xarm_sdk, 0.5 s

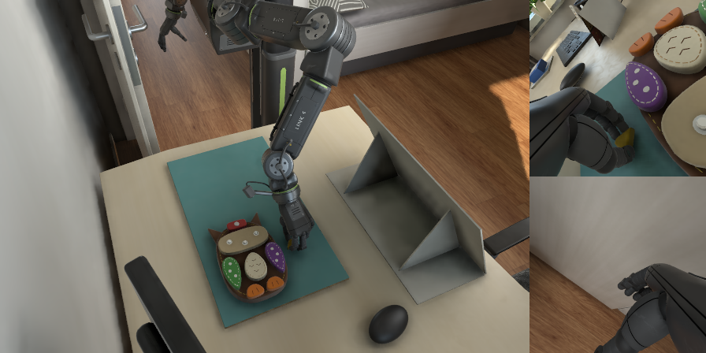R 160 -427 688, -28 2 -96, 96 -1 -28, 81, tips 13 -10 103, 18 89 104, 3 90 105, -11 90 102, -24 88 86. L 119 711 765, 0 0 -100, 14 -99 0, 14, tips 13 -26 104, 20 -52 105, 5 -53 105, -8 -34 52, -17 -33 47. Base. Camera 371 1176 1571, -25 -63 -74, -93 36 0
right.set_servo_cartesian([160.1, -427.1, 688.2, -163.8, -1.1, 89.4])
right.set_gripper_position(850)
right.move_thumb(12.5, -10.4, 103.3)
right.move_index(17.7, 89.0, 104.3)
right.move_middle(3.3, 89.6, 105.3)
right.move_ring(-10.5, 89.9, 102.2)
right.move_little(-23.7, 87.9, 85.8)
left.set_servo_cartesian([118.7, 711.1, 764.6, 179.9, 0.2, 8.1])
left.set_gripper_position(153)
left.move_thumb(13.1, -25.6, 103.9)
left.move_index(19.7, -52.5, 104.8)
left.move_middle(5.5, -53.0, 104.6)
left.move_ring(-8.0, -33.8, 52.3)
left.move_little(-17.2, -32.9, 47.1)
base.move(0.0, 0.0, 0.0)

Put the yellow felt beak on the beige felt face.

right.set_servo_cartesian([160.1, -426.9, 688.3, -163.8, -1.1, 89.3])
left.set_servo_cartesian([118.6, 711.8, 802.2, 179.9, 0.3, 8.1])
left.set_gripper_position(0)
left.move_thumb(14.1, -37.3, 100.9)
left.move_index(18.8, -46.5, 103.2)
left.move_middle(5.4, -48.2, 103.0)
left.move_ring(-7.9, -33.7, 49.1)
left.move_little(-17.2, -33.0, 44.1)
